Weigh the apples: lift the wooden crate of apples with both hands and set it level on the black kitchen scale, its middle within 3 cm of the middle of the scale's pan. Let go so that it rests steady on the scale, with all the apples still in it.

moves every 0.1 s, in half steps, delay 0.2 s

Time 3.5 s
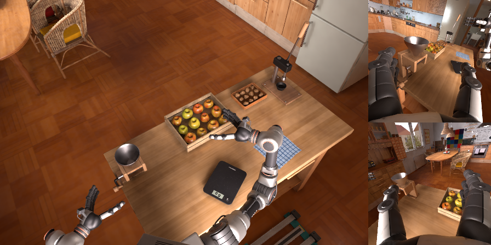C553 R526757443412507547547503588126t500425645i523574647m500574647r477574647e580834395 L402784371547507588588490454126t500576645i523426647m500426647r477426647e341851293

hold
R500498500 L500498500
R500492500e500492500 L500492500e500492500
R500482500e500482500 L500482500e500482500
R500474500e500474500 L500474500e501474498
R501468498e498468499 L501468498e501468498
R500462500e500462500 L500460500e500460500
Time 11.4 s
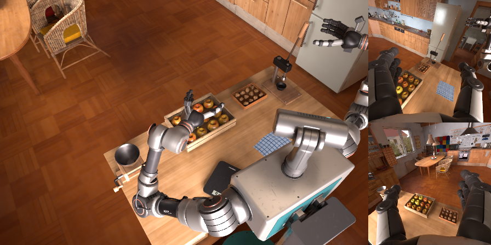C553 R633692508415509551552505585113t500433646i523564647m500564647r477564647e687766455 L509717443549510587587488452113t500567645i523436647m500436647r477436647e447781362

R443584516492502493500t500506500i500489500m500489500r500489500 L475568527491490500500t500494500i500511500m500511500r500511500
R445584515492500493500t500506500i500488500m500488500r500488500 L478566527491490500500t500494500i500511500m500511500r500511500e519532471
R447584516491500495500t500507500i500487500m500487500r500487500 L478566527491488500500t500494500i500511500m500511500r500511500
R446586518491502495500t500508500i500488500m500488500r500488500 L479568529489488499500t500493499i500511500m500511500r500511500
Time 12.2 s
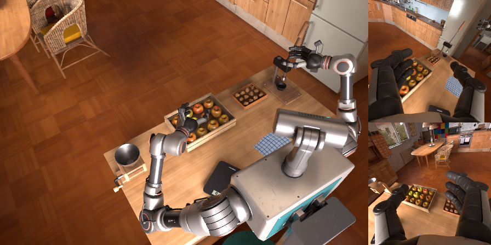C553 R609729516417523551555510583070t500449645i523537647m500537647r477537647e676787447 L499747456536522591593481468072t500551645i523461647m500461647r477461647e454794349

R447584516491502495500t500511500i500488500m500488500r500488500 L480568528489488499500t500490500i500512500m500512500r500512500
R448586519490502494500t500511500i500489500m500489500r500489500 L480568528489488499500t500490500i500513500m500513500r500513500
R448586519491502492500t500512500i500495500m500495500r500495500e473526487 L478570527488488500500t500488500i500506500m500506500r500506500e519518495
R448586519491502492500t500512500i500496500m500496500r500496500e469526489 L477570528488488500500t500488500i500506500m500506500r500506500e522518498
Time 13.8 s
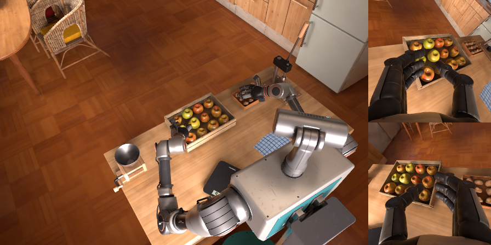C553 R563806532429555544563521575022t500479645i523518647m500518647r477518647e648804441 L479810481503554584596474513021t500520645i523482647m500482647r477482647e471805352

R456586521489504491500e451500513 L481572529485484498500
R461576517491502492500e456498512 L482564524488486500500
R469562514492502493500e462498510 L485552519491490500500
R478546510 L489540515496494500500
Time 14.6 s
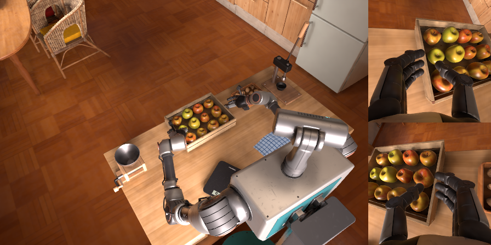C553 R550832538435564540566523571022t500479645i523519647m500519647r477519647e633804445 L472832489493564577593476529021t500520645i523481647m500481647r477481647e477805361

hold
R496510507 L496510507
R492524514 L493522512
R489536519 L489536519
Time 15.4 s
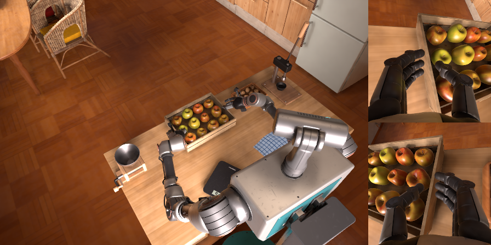C553 R547842543434564539566524571022t500479645i523519647m500519647r477519647e627802448 L470842494492564576593477529021t500520645i523481647m500481647r477481647e478803366

R488536514 L491538516
R491528511 L494526510
R493520508 L496518507
L497510505
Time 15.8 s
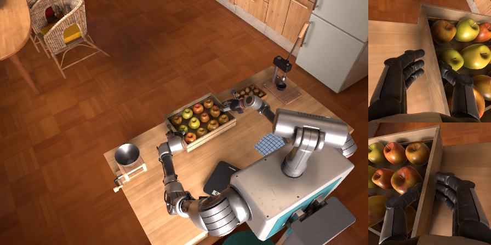C553 R544851546434564539566524571022t500480645i523519647m500519647r477519647e621800451 L468851498492564576593477529021t500520645i523481647m500481647r477481647e478801371

Lt500501500
R500500500
Rt500502501i500497500m500497500r500497500 Lt500497500i500503500m500503500r500503500
Rt500504501i500495500m500495500r500495500 Lt500495500i500505500m500505500r500505500
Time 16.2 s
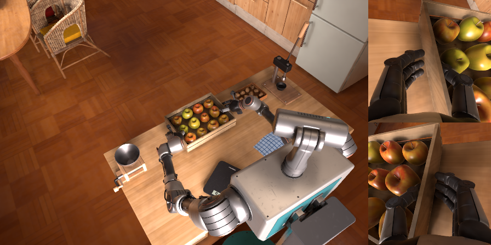C553 R544852547434564540566523571022t500480645i523519647m500519647r477519647e620800451 L467852499492564576593477529021t500520645i523481647m500481647r477481647e478801372

Rt500505500i500494500m500494500r500494500
Rt500506500i500494500m500494500r500494500 Lt500495500i500505500m500505500r500505500
Rt500506500i500494500m500494500r500494500 Lt500501500i500505500m500505500r500505500
Rt500506500i500494500m500494500r500494500 Lt500501500i500505500m500505500r500505500
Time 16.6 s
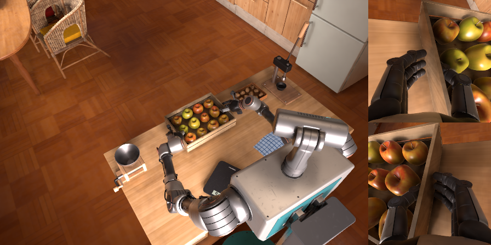C553 R544852547434564540566523571012t500484645i523514647m500514647r477514647e620799451 L467852499492564576593477529013t500517645i523486647m500486647r477486647e478801372

Rt500506500i500497500m500497500r500499500 Li500505500m500505500r500505500
Rt500506497i500496498m500496498r500496498 Li500505500m500505500r500505500
Rt500516492i500491496m500491496r500491496 L500500500i500505500m500505500r500505500
Rt500524486i500486493m500486493r500486493 Lt500494498i500502499m500502499r500502499
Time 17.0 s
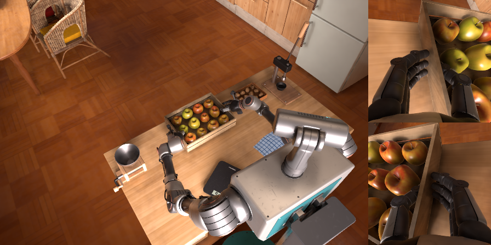C553 R544852547435564540566523571007t500487646i523511648m500511648r477511647e621800451 L467852499492564576593477529009t500518645i523491647m500491647r477491647e478801372

Rt500525485i500485493m500485493r500485493 Lt500483493i500506496m500506496r500506496
Rt500526485i500484493m500484493r500485493 Lt500474487i500511494m500511494r500511494
Rr500485494 L502500501t500473486i500513494m500513494r500513494
R494500494i500485494m500485494 L508500502t500475487i500513494m500513494r500513494
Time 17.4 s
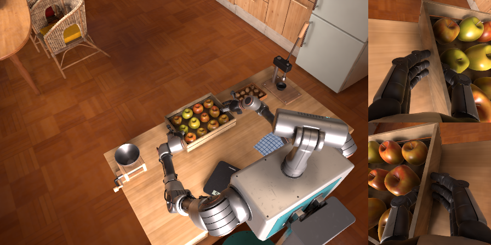C553 R544852547435564540566523571004t500488645i523510646m500510646r477510646e620800451 L467852499492564576593477529005t500516645i523493646m500493646r477493646e478801372

R489500491e490502494 L512498507
R487500490e488502493 L512500507
R488500493e492502498 Li500515494m500514494
R488500493
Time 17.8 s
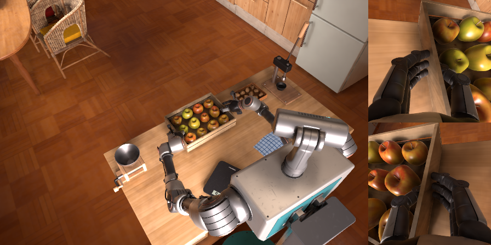C553 R543852547435564541567522571004t500489644i523511647m500511647r477511647e620800451 L468852499491564576593478530004t500513644i523492646m500492646r477492646e479800372

Rt500524486i500483492m500483492r500483493 L510500506
hold
R488496493 L510496506
R488490493 L510490506
R488482493 L510482506t500478488i500516493m500516493r500516493
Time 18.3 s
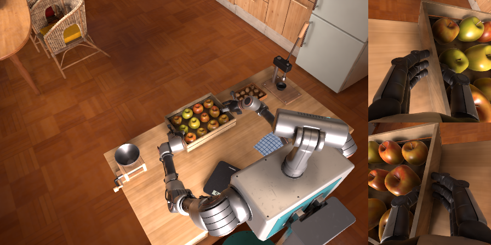C553 R543852547436565541567522571004t500490644i523511647m500511647r477511647e620800451 L468852499491564576593478530004t500513644i523492646m500492646r477492646e479801372

R488472493 L510472506
R491460492i500484493m500484493r500484493 L510460506e503500502
R492454491 L511450504t500477487i500515493m500514493r500514493
R492452491 L515448502
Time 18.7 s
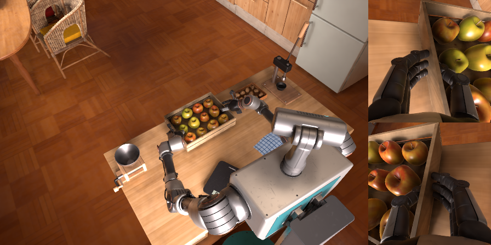C553 R543850547436565540567523570004t500490644i523511647m500511647r477511647e621800451 L467851500491565575593478531004t500513644i523491647m500491646r477491646e479801372

R491452492 L512450502
R492456493 L511456504
R492462493 L510462506
R491468492 L511466504
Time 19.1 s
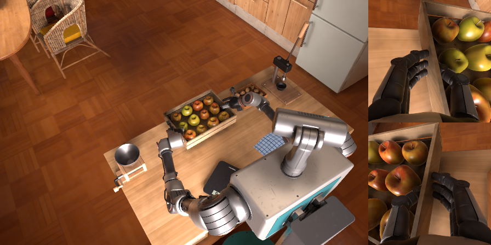C553 R543843547436565540567522570004t500490644i523512647m500512647r477512647e623800451 L468843499491565575593478531004t500512644i523491646m500491646r477491646e478801371

R491472492 L512470502
L512476502
R492482493
R492484493
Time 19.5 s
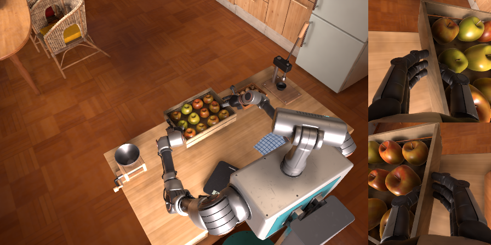C553 R543840547436565540567522570004t500490644i523512647m500512647r477512647e624800452 L468840499491565575593478531004t500512644i523490647m500490646r477490646e477801371

hold
R493484492 L512480502
R495480485 L514478496
R497478477 L516476488
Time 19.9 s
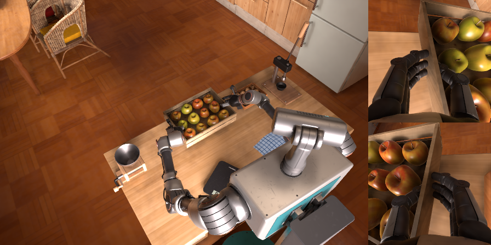C553 R543840547436565540567522571004t500490644i523512647m500512647r477512647e624800452 L468840500491565575593478531004t500512644i523490647m500490646r477490646e477801371

R499476469e508514482 L518474480
R503474463e511516476 L521474475
R505474455 L524472465
R507472447 L527470458
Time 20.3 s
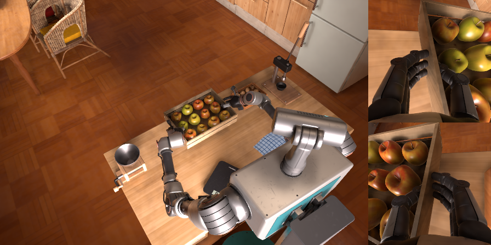C553 R544839543436565540567523570004t500490644i523512647m500512647r477512647e626802449 L469839496491565575593478531004t500512644i523490647m500490646r477490646e477802368

R513472434 L531472446e503522451
R517472422 L535472435e503524442
R521472411 L540472422e503524430
R522472402500498504500 L540472414504504498500e502520423
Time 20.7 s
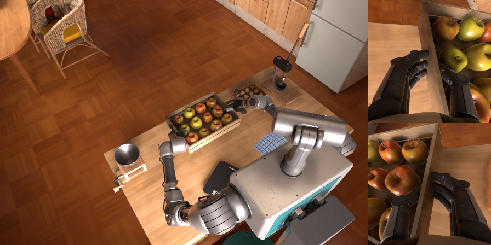C553 R548836533436565541568522570004t500490644i523512647m500512647r477512647e633806442 L472836485491565575593478531004t500512644i523490646m500490646r477490646e477806359

R524476397 L543474409e503516419
R525478395e546520427 L543478409e503512419
R524482397501498503500e544516426 L543480409503504499500e504508417
R524484397e547510426 L543482409503506499500e506504416
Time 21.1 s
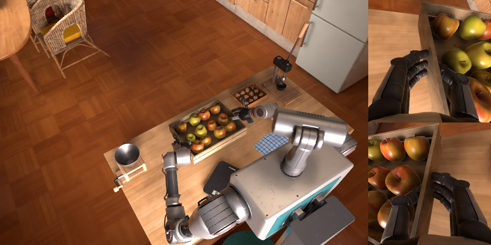C553 R555833510436565541568522570004t500490644i523512647m500512647r477511647e646813424 L480833464491565575593478530004t500512644i523490647m500490646r477490646e478811337

R526484398e548506424 L543484409
R526486398500498504500e545502422 L544486410
R524488397e544498419 L543488409
R524490397e546492416 L543490409
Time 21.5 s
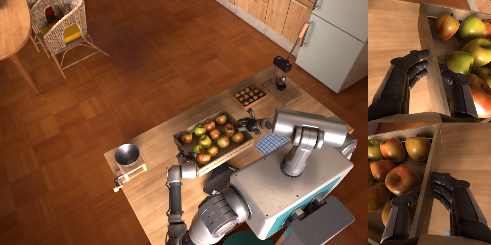C553 R562832490437565542569522569004t500490644i523512647m500512647r477511647e656814407 L486832444492565575593478529004t500512644i523490647m500490646r477491646e480812318

R524492397e545486413 L543494409504504498500
R524494397e544480410 L543496409
R524498397500498504500 L543498409
R523504398 L542504411e528466406
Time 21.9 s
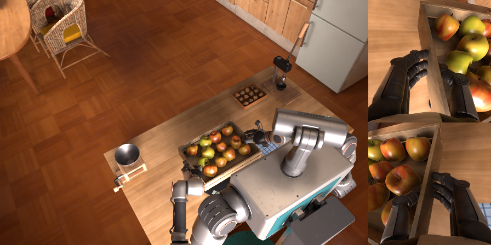C553 R569833472437565542569522569004t500490644i523512647m500512647r477512647e664813393 L492833426492565575593478529004t500512644i523490647m500490646r477490646e482809303

R520510408 L538510421504504498500e548470412
R516516424 L535516435e554472425
R507524447 L527524458e547480451
R501532466500498504500 L520532477e535488471
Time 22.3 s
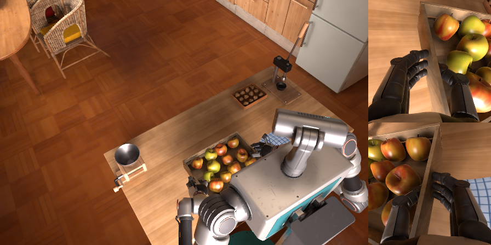C553 R575836453437565542569522569004t500490644i523512647m500512647r477512647e673806374 L498836407493565575593478528004t500512644i523490647m500490646r477490646e488802282

R497528482 L516528493e523496488
R493520489 L512518500e518502497
R493512492 L510512503e518506501
R493510492 L511510501e518504501
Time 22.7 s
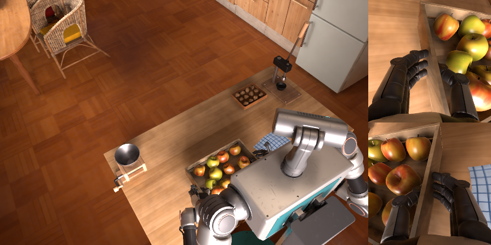C553 R577844447437565542569522569004t500490644i523512647m500512647r477512647e676802367 L500844402493565575593478528004t500512644i523490647m500490646r477490646e496799275

R492506493 L512506502e515504502
R491502495 L511502504e513504501
R491500495 L510500503e508502502
hold
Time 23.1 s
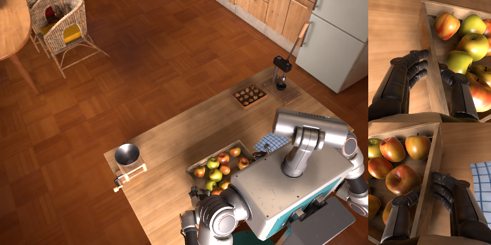C553 R577847447437565542569522569004t500490644i523512647m500512647r477512647e677802368 L500847402493565576594478528004t500512644i523490647m500490646r477490646e500800275

hold
hold
R498498499 L503498499
R505498503t500518490i500487495m500487495r500487495 L498498496t500483492i500512496m500512496r500512496e495498497
